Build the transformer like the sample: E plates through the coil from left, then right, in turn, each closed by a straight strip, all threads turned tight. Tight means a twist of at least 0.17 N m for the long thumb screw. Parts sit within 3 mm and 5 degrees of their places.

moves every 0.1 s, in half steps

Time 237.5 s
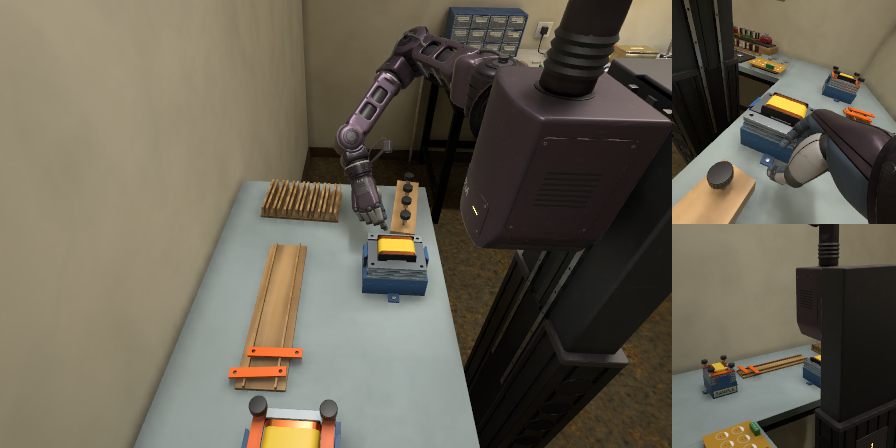C541 R530641418546589493492497400015t512520604i513559605m505536562r492534556l482534549e550567482

R523500476
R505498476
R500498482
hold
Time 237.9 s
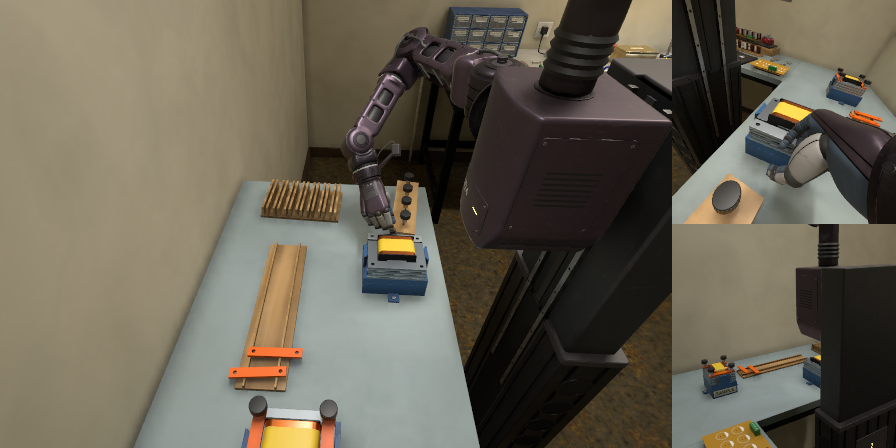C541 R535641414546589494492497400015t512520604i513559605m505536562r492534556l482534549e550567482

hold
R500488508
R500476518
R497456526
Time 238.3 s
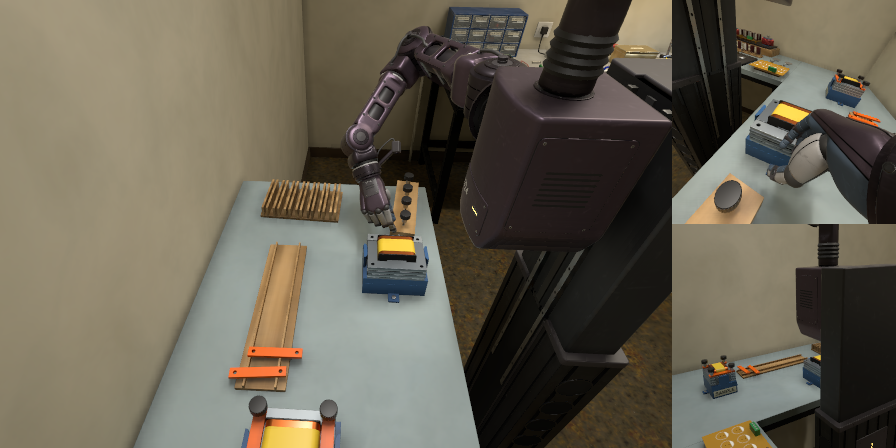C541 R535639416546589493492497400015t512520604i513559605m505536562r492534556l482534549e552567482

R495442526
R492436521
R493442515
R495466507
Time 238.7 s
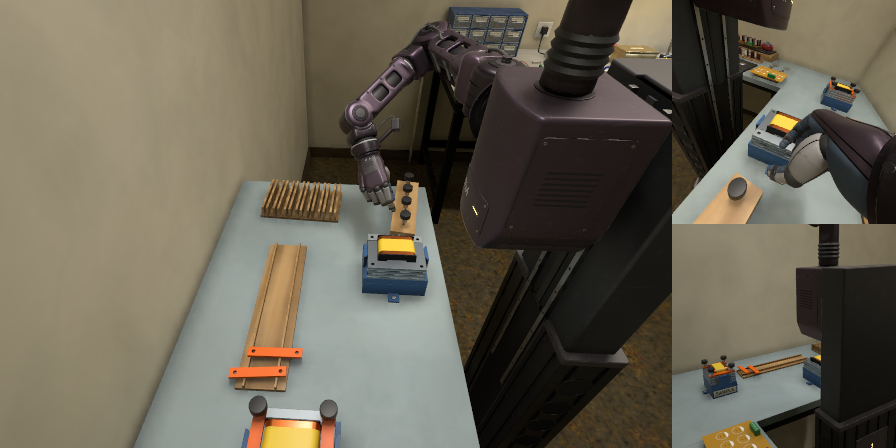C541 R534628420545589493492497400015t512520604i513559605m505536562r492534556l482534549e560564484

R498486502
R498498498
hold
hold
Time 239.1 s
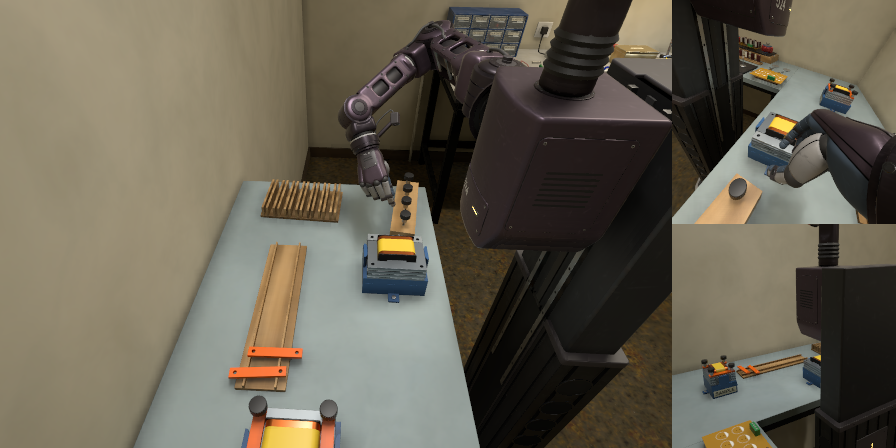C541 R533625421546589493492497400015t512520604i513559605m505536562r492534556l482534549e561564484

hold
hold
R498500498
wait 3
R479506473500500502500t500499500i499501500
R456510446501502506500
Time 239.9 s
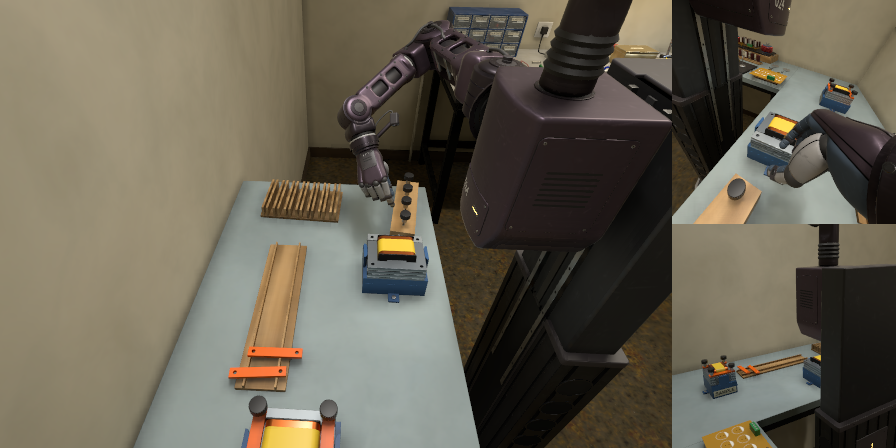C541 R532626419545589493492497400015t512520604i513559605m505536562r492534556l482534549e559564484

R433512424500502508500i500501500
R425514416500502510500
R424516412500502510500
R422514409502504511500e390502448
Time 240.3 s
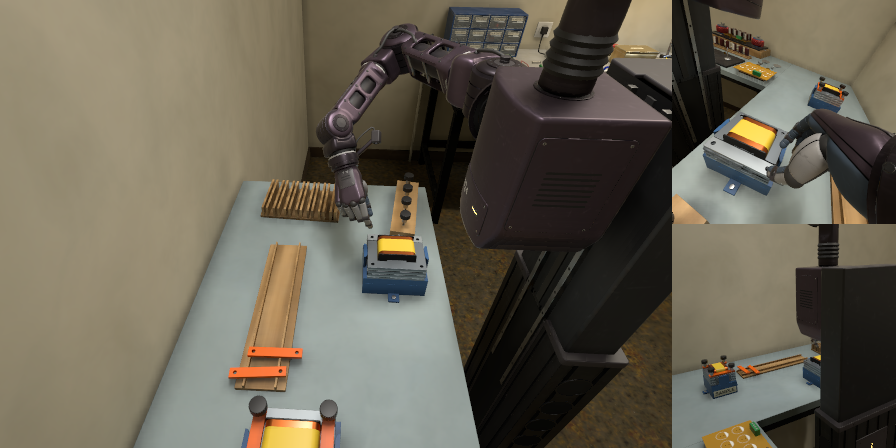C541 R518629404540591493491497400016t512519604i513560605m505536562r492534556l482534549e538565478

R422514409502504511500e396500441
R424514410500502510500e403502434
R422516409500502512500e412508430
R422516409500504510500
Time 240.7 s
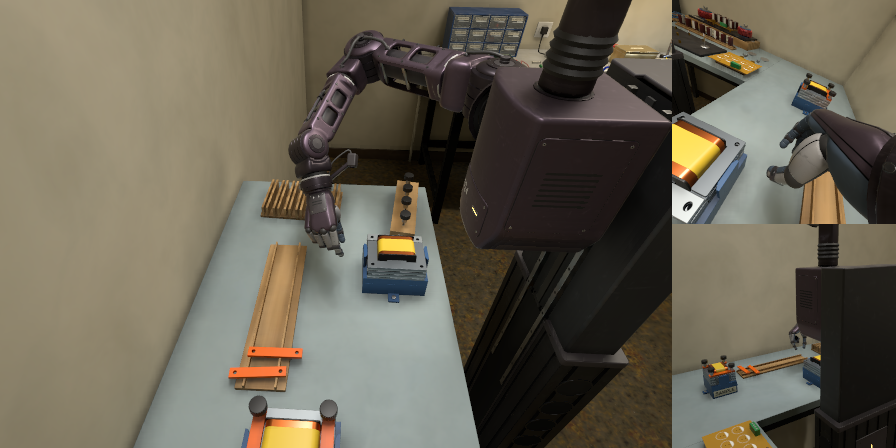C541 R502632387534594494490497401016t512519604i513560605m505536562r492534556l482534549e517565465

R424514412500504510500
R424514410500502512500
R422516411502502513500
R424516412502504513500e446514410
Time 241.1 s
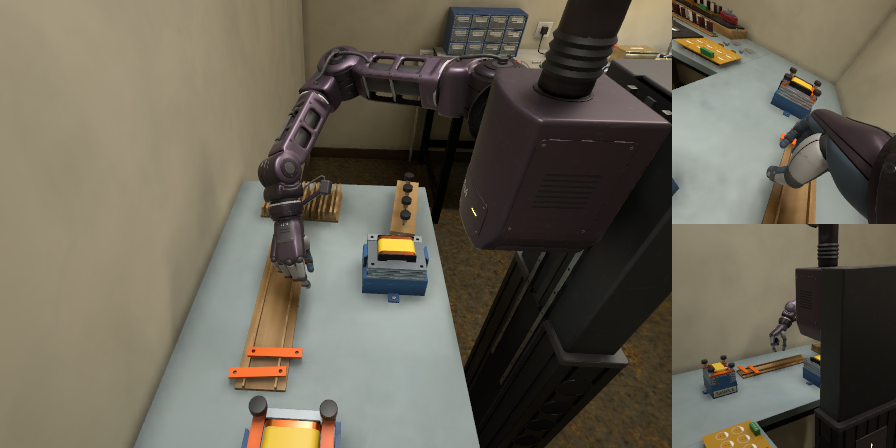C541 R487635369528596494489497401016t512519604i513560605m505536562r492534556l482534549e504569449

R424514412502504511500e453512407
R426516412502502511500e460514404
R431524417500502510500
R443530430500502510500
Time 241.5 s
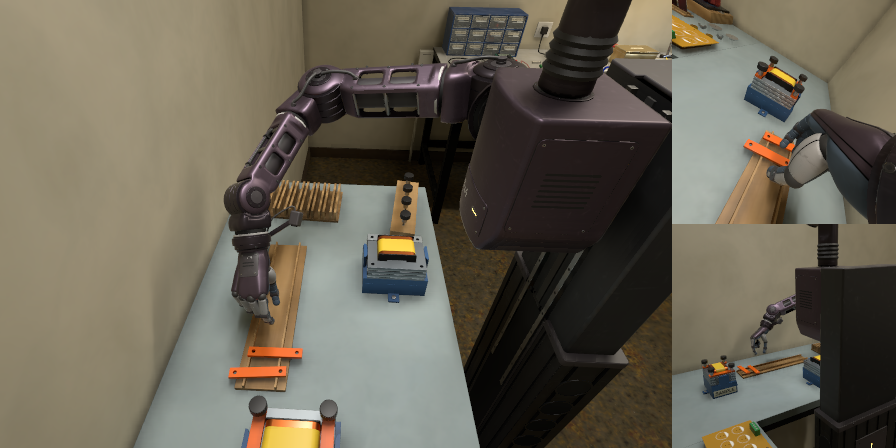C541 R472639352522597494488497401016t512519604i513560605m505536562r492534556l482534549e496573430

R468544453
R491552476501502504500
R502538492
R502514498
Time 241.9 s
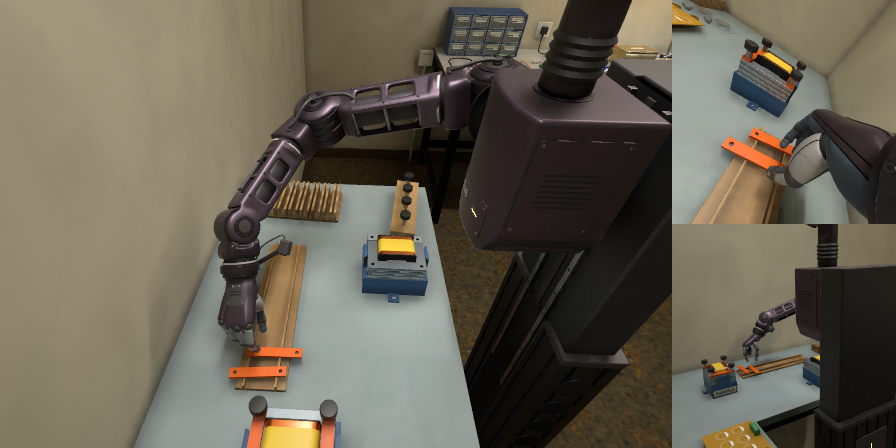C541 R468647346519598494487497401016t512519604i513560605m505536562r492534556l482534549e495580422

R502502498
hold
hold
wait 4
R502498500
